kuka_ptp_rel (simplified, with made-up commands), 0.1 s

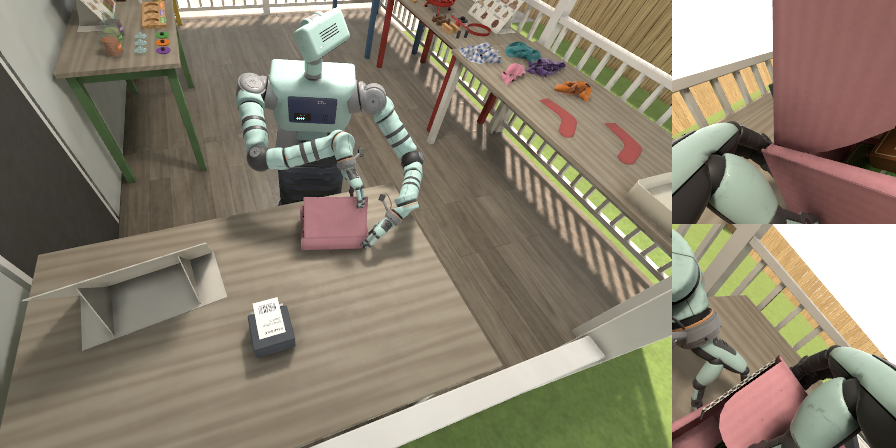R joints 85 10 -58 96 61 -110 103, 488 161 979, 22 9 -97, 91 35 24, 55, tips 12 7 105, 18 74 106, 3 74 105. L joints 30 44 -13 92 96 -59 10, 563 211 838, 3 -53 -85, -89 38 -27, 44, tips 13 -11 104, 18 -68 106, 4 -68 105. Torso joints 205. Base. Camera 1258 4 1839, -61 8 -79, 3 100 7

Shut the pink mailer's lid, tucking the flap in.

R: PTP_REL {A1 -1.93, A2 0.62, A3 -2.54, A4 3.15, A5 -5.37, A6 0.38, A7 2.28}
R: GRIP(39.1)
L: GRIP(43.8)
